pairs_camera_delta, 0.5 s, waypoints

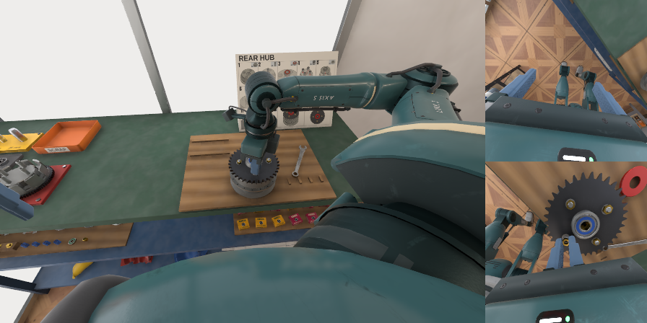R 37 15 488, 0 69 73, 37 -67 64, 12. L -353 95 225, 0 69 73, 79 -45 42, 110. Base. Head -38 47. Camera 490, 0 -69 -73

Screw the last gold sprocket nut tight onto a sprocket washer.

R: position x=+1 y=+4 z=+5 grip=-11 | L: position x=+0 y=+0 z=+0 | base forward=+0 left=+0 turn_left=+0.0 | head pan=+0.2 tilt=+0.0
